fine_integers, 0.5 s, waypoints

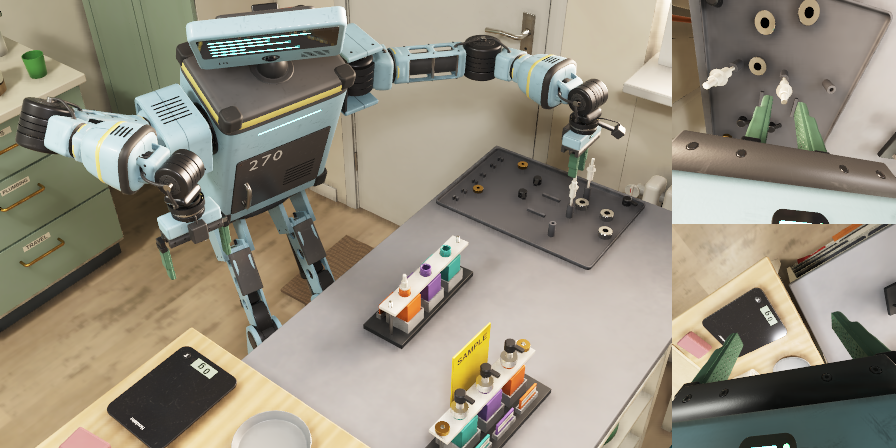R 402 -362 324, 0 0 -100, 0 100 0, 110. L 487 623 158, 0 0 -100, 26 -97 -1, 28. Base. Camera 1574 -738 1362, -67 40 -63, 55 83 -6
40246,-36210,32418,8,31389,-6,11000,48667,62330,15805,-31092,-4126,23,2844,0,0,0

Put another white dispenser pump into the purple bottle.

40255,-36196,32409,8,31392,-9,11000,48636,62351,11654,-31170,-4137,83,2844,-7,13,0
